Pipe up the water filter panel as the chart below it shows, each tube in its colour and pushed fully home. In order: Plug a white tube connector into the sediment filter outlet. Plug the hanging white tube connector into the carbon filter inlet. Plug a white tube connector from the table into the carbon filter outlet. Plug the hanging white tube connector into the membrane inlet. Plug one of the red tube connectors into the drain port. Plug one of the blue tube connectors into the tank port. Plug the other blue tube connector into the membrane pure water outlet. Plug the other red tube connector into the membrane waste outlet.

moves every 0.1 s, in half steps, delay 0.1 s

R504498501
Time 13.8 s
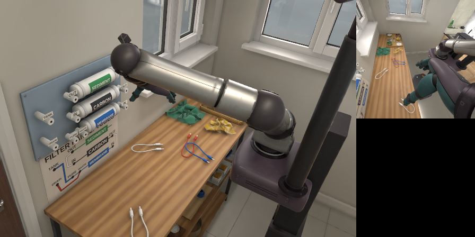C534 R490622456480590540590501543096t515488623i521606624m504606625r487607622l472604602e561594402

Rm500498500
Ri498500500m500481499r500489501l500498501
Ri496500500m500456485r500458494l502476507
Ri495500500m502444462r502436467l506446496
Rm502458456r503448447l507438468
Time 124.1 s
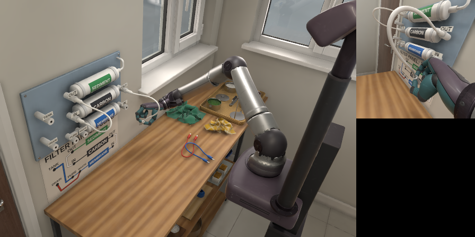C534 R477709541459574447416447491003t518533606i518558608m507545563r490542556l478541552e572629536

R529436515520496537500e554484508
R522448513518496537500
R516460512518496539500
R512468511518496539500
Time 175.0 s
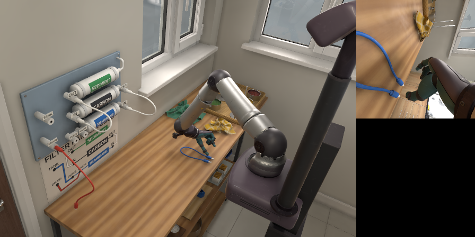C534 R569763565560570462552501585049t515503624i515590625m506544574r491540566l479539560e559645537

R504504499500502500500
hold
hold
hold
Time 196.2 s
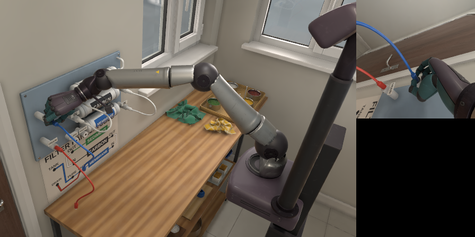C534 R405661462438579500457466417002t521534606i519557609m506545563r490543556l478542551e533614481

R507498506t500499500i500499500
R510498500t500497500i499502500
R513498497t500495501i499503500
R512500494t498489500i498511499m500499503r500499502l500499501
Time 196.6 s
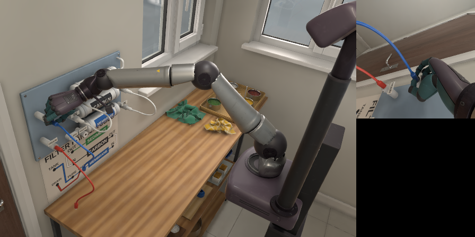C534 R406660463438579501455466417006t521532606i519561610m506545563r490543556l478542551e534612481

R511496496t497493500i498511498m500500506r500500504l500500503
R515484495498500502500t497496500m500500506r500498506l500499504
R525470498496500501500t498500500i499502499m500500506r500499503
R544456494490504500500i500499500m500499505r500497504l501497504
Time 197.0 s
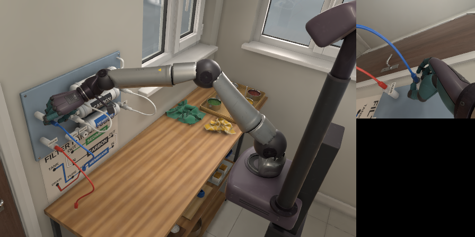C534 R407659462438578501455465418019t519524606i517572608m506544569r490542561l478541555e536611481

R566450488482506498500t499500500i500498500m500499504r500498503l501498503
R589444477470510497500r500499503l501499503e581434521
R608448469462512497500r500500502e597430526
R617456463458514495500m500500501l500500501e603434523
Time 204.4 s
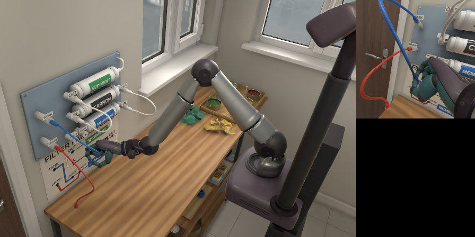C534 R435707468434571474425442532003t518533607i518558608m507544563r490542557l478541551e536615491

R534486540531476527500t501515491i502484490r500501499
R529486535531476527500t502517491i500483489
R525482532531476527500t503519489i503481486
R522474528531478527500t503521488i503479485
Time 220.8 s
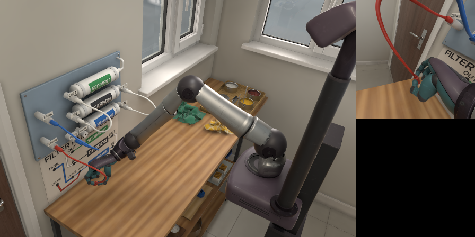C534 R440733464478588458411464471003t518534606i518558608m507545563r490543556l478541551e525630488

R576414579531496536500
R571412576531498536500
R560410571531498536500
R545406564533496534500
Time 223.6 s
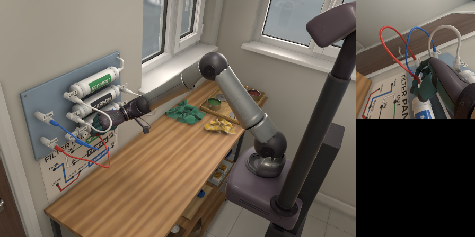C534 R434693489430571494455450426002t517534606i520557608m507545563r490543556l478541551e542608490

R487524501
R489512504
R493502505
R497498503
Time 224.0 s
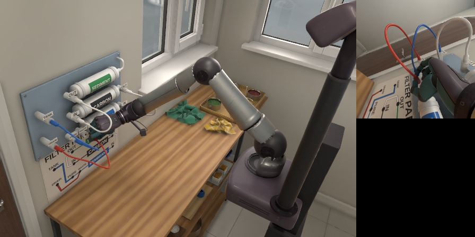C534 R431697488430571491460450423002t517534606i520557608m507545563r490543556l478541551e537614492

hold
R502498502
hold
hold
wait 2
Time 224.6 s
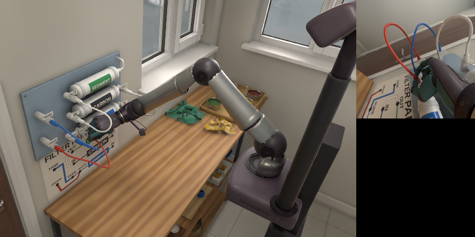C534 R431697489430571491460450423002t517534606i520557608m507545563r490543556l478541551e537614492

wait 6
Rt502513494
hold
hold
hold
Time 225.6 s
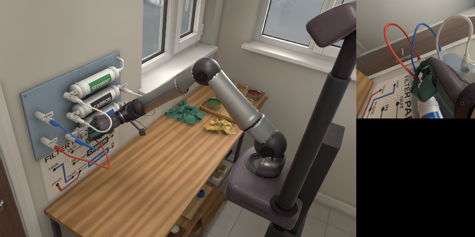C534 R431697489430571491460450423002t517534606i520557609m507545563r490543556l478541551e537614492

hold
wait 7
Rt503513494i502484489
hold
hold
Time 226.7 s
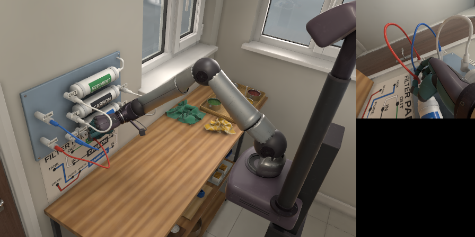C534 R431697489430571491460450423002t517534606i520557608m507545563r490543556l478541551e537614492

hold
hold
hold
hold
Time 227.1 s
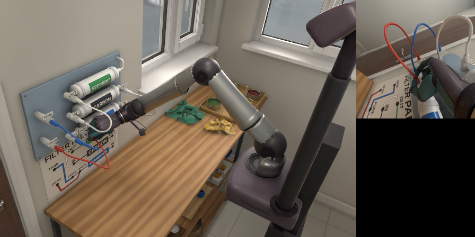C534 R431697489430571491460450423002t519534606i519557608m507545563r490543556l478541551e537614492

hold
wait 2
R501498504502498502500
hold
R499498506
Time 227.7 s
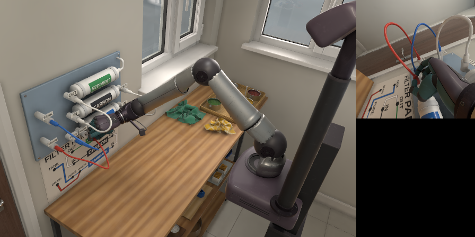C534 R431697489430571491460450423002t519534606i519557608m507545563r490543556l478541551e537614492

R499498504
R499498504
R499498504
R499498504
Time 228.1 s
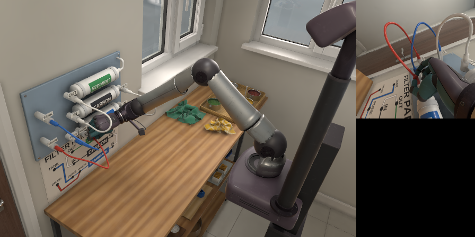C534 R430697489430570490461450423002t519534606i519557608m507545563r490543556l478541551e536615492

R499498504
R499498504
R499498504
hold
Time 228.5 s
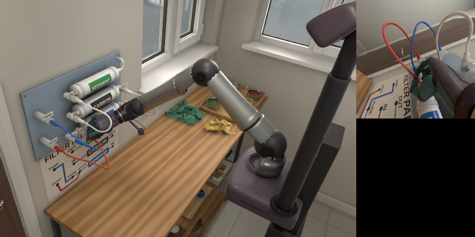C534 R429697490430570490461450423002t519534606i519557608m507545563r490543556l478541551e536616493

hold
R500498502498500498500
R497496503t502518490i504481485
R495496505t502519489i504480484
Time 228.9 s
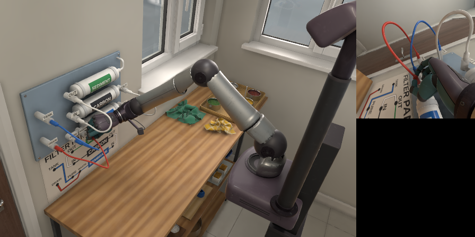C534 R429697490430571490460450423002t519534606i519557608m507545563r490543556l478541551e536616493

R494498507
R493498513
R491498514
R490500516
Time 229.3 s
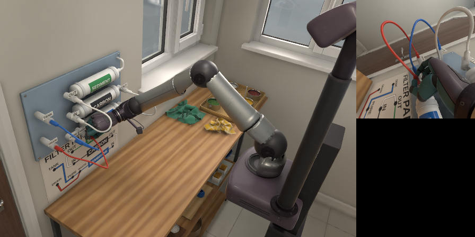C534 R428697490430571490460450423002t520534606i518557608m507545563r490543556l478541551e535617493

R492500517500502500500
R492498519
R490496518t500519491
R488496516
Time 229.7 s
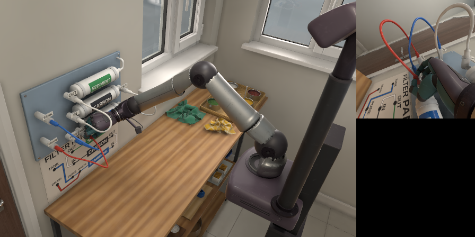C534 R427697491431571490461450423002t521534605i519557608m507545563r490543556l478541551e534618493

R488498516t500520489i504480487
R488500518
R487502520
R490502516
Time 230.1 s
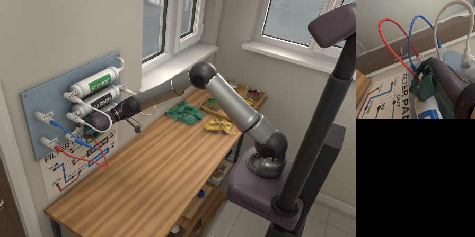C534 R426697492431571490460450423002t521534605i519557608m507545563r490543556l478541551e534619493

R492500519
R490500518
R488500518
hold
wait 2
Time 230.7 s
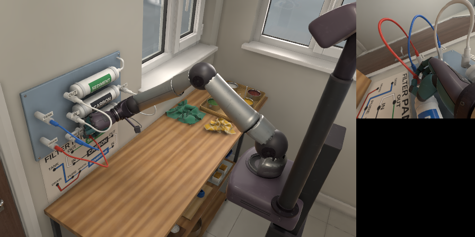C534 R426697492430571490461450423002t521534605i519557608m507545563r490543556l478541551e534619493

R498498510t499510495i501489494
R506498501t500500501i500499500
R509498498t500498501i500502500
R510498494t500495501i500503500
R510498494t498489500i500511499m500499503r500499502l500499501
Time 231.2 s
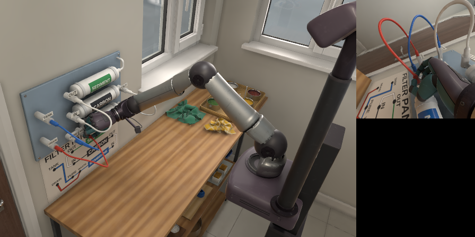C534 R426697492430571491460450423004t521534606i518560608m507545563r490543556l478541551e534618493

R509496496t496485500i499519498m500499507r500497503l501497503
R515484499t495488501i498517499m500498507r500498506l500498505
R524474503t497493501i498508500m500499507r500499504l500499503
R546466504500502500500t499498500i499500500m499500505r500500503l500500502
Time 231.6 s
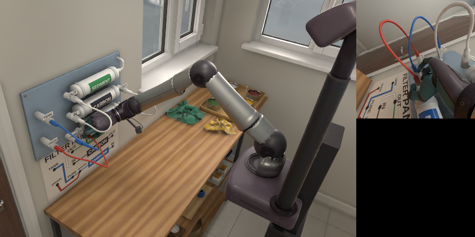C534 R427697491430571490460450423025t518520606i517577607m507544569r490540559l479539554e535617493

R567466501502506498500r500500502l500501503
R592474490506508499500r500500502
R609484480507508497500m500500501r500500502
R618486469505504495500r500500502l501500501
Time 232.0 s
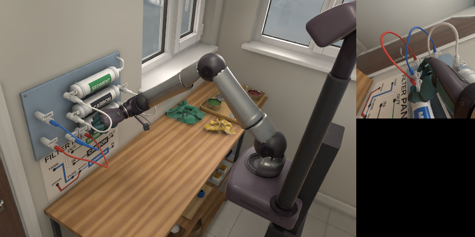C534 R437692491430572493458452424027t517518606i516577607m506544573r490540563l478540557e542608491

R615480463501498494500r500500502
R601464459495492495500r500500502l501500501
R581452459492488498500l500499501
R559452464493490503500
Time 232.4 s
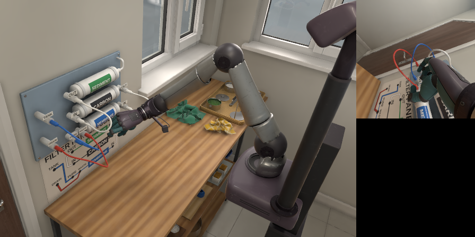C534 R456688485432573495456454423027t517518606i516577607m506543574r490540565l479540559e554597486

R542462470495496505500
R527476480
R515486487
R508490494
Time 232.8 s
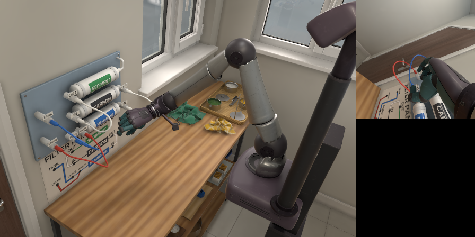C534 R464682480431572490459450423027t517518606i516577607m506543574r490540566l478539559e561591483

hold
R504496499
hold
hold
hold
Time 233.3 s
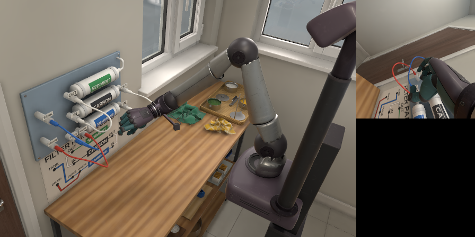C534 R464681479431572490460450423027t517518606i516577607m506543574r490540566l478539559e562591482

R524500495
R547502490
R571504483
R583504480
R576504480
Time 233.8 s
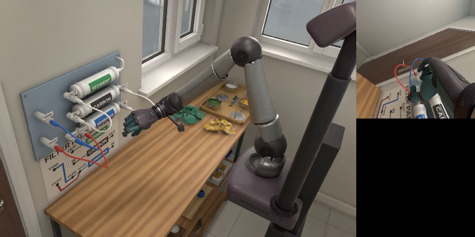C534 R470681477431571490460450423027t517518606i516577607m506543574r490540566l478539559e566589481

R563504484
R541502491
hold
R509500498
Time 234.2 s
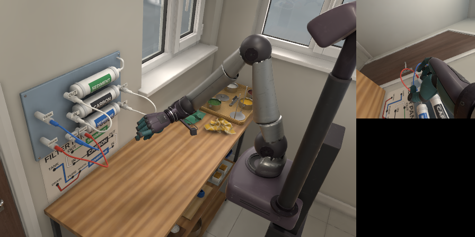C534 R481682474431571490460450423027t517518606i516577607m506543574r490540566l478539559e571586479

hold
hold
hold
hold
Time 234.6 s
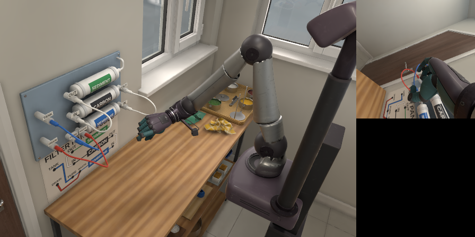C534 R482682474431571490460450423027t517518606i516577607m506543574r490540566l478539559e572586479

hold
hold
hold
hold
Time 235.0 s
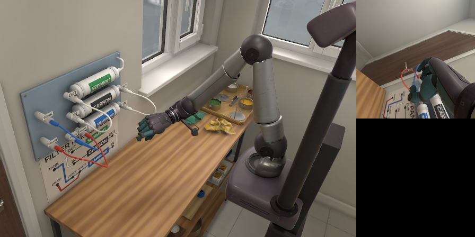C534 R482682474431572490460450423027t517518606i516577607m506543574r490540566l478539559e572586479

done
